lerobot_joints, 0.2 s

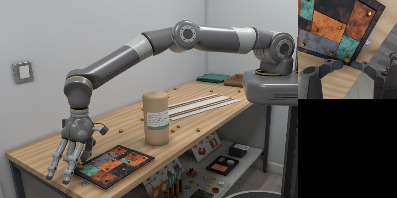R joints -27 74 14 41 -37 71 -64, 728 415 35, 10 3 -99, 12 99 4, 20, tips 0 -23 158, 30 120 160, 0 20 160, -30 120 160. Torso joints 714. Base. Camera 268 1203 510, 24 -93 -28, -97 -23 -5
{"j1.pos": -27.4, "j2.pos": 74.3, "j3.pos": 14.4, "j4.pos": 40.5, "j5.pos": -37.3, "j6.pos": 71.2, "j7.pos": -64.2, "grip.pos": 13, "thumb_x.pos": 0.0, "thumb_y.pos": -23.0, "thumb_z.pos": 157.6, "index_x.pos": 30.3, "index_y.pos": 120.3, "index_z.pos": 160.4, "middle_x.pos": 0.0, "middle_y.pos": 20.3, "middle_z.pos": 159.6, "ring_x.pos": -30.3, "ring_y.pos": 120.4, "ring_z.pos": 160.3, "t1.pos": 714.0, "forward.pos": 0.0, "left.pos": 0.0, "turn_left.pos": 0.0}

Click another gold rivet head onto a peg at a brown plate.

{"j1.pos": -25.6, "j2.pos": 69.6, "j3.pos": 14.5, "j4.pos": 46.5, "j5.pos": -36.7, "j6.pos": 69.9, "j7.pos": -63.6, "grip.pos": 13, "thumb_x.pos": 0.0, "thumb_y.pos": -22.0, "thumb_z.pos": 157.6, "index_x.pos": 30.3, "index_y.pos": 124.1, "index_z.pos": 156.8, "middle_x.pos": 0.0, "middle_y.pos": 20.2, "middle_z.pos": 159.6, "ring_x.pos": -30.3, "ring_y.pos": 124.3, "ring_z.pos": 157.3, "t1.pos": 714.0, "forward.pos": -0.1, "left.pos": 0.0, "turn_left.pos": 0.0}
